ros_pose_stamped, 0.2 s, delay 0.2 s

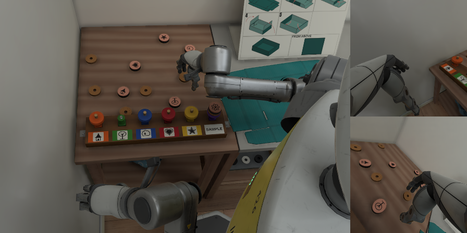R 426 -431 855, 0 0 -100, 80 -61 0, 69, tips 12 8 133, 25 93 136, 7 94 136, -11 44 71. L 410 46 926, 19 -29 -94, -86 -51 -2, 104, tips 9 10 133, 25 -112 135, 6 -113 135, -11 -113 131. Base. Camera 202 209 1718, 19 -48 -86, -88 -47 7
right_pose: {position: {x: 0.4262, y: -0.4311, z: 0.8555}, orientation: {x: -0.896, y: -0.444, z: 0.000, w: 0.003}}
right_gripper: {position: 0.0691}
right_thumb: {thumb_x: 0.0117, thumb_y: 0.0081, thumb_z: 0.1335}
right_index: {index_x: 0.0253, index_y: 0.0932, index_z: 0.1356}
right_middle: {middle_x: 0.0067, middle_y: 0.0935, middle_z: 0.1357}
right_ring: {ring_x: -0.0110, ring_y: 0.0436, ring_z: 0.0714}
left_pose: {position: {x: 0.4096, y: 0.0461, z: 0.9259}, orientation: {x: 0.855, y: -0.488, z: 0.158, w: 0.080}}
left_gripper: {position: 0.1037}
left_thumb: {thumb_x: 0.0088, thumb_y: 0.0099, thumb_z: 0.1331}
left_index: {index_x: 0.0249, index_y: -0.1124, index_z: 0.1349}
left_middle: {middle_x: 0.0065, middle_y: -0.1126, middle_z: 0.1353}
left_ring: {ring_x: -0.0114, ring_y: -0.1133, ring_z: 0.1313}
base: {forward: 0.0000, left: 0.0000, turn_left: 0.000}

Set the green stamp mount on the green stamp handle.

right_pose: {position: {x: 0.4314, y: -0.5325, z: 0.8340}, orientation: {x: -0.874, y: -0.486, z: -0.002, w: -0.001}}
right_gripper: {position: 0.0688}
right_thumb: {thumb_x: 0.0120, thumb_y: 0.0081, thumb_z: 0.1335}
right_index: {index_x: 0.0253, index_y: 0.0931, index_z: 0.1356}
right_middle: {middle_x: 0.0065, middle_y: 0.0936, middle_z: 0.1359}
right_ring: {ring_x: -0.0111, ring_y: 0.0440, ring_z: 0.0709}
left_pose: {position: {x: 0.4096, y: 0.0460, z: 0.9262}, orientation: {x: 0.855, y: -0.488, z: 0.158, w: 0.080}}
